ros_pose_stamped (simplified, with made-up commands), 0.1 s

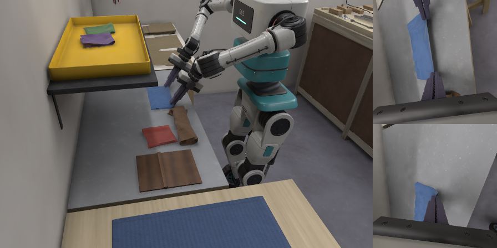R 424 -275 22, 56 14 -81, -82 2 -57, 2. L 427 -85 20, 57 -12 -82, -82 1 -57, 2. Base. Camera 657 1172 756, -19 -80 -56, -97 22 1
right_pose: {position: {x: 0.4235, y: -0.2747, z: 0.0219}, orientation: {x: -0.683, y: 0.664, z: -0.160, w: 0.259}}
right_gripper: {position: 0.0023}
left_pose: {position: {x: 0.4268, y: -0.0848, z: 0.0205}, orientation: {x: -0.658, y: 0.689, z: -0.249, w: 0.174}}
left_gripper: {position: 0.0024}
base: {forward: 0.0000, left: 0.0000, turn_left: 0.000}

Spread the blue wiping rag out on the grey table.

right_pose: {position: {x: 0.4226, y: -0.2758, z: 0.0209}, orientation: {x: -0.683, y: 0.664, z: -0.160, w: 0.260}}
right_gripper: {position: 0.0000}
left_pose: {position: {x: 0.4258, y: -0.0845, z: 0.0195}, orientation: {x: -0.655, y: 0.692, z: -0.250, w: 0.173}}
left_gripper: {position: 0.0000}
